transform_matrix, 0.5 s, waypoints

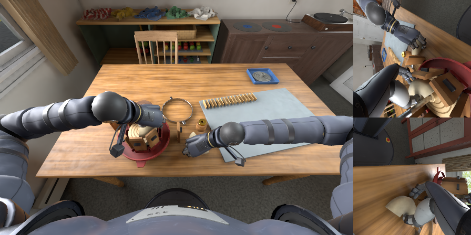R 366 -75 27, 54 7 -84, -49 84 -24, 52, tips 15 13 125, 23 79 125, 6 80 126, -10 40 66, -22 39 59. L 406 110 151, 47 27 -84, -11 96 24, 35, tips 14 -19 124, 25 -70 125, 6 -69 125, -10 -43 56, -22 -41 51. Base. Camera 124 1 570, 60 1 -80, 2 -100 0
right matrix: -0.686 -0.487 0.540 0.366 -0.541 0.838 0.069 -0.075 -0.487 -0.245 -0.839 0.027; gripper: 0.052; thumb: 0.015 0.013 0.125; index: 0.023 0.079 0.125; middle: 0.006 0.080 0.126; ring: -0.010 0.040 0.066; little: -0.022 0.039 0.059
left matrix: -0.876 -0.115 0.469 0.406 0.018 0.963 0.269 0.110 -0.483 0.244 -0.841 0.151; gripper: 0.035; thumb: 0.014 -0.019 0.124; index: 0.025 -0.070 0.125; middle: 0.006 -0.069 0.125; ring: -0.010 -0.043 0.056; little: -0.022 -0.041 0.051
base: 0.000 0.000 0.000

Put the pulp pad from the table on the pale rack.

right matrix: -0.692 -0.484 0.535 0.366 -0.536 0.841 0.067 -0.077 -0.483 -0.241 -0.842 0.025; index: 0.024 0.081 0.125; ring: -0.010 0.040 0.065; little: -0.021 0.039 0.059
left matrix: -0.875 -0.115 0.470 0.406 0.018 0.963 0.269 0.112 -0.483 0.244 -0.841 0.121; gripper: 0.020; thumb: 0.015 -0.033 0.121; index: 0.023 -0.063 0.124; middle: 0.006 -0.063 0.124; ring: -0.010 -0.043 0.055; little: -0.021 -0.041 0.052
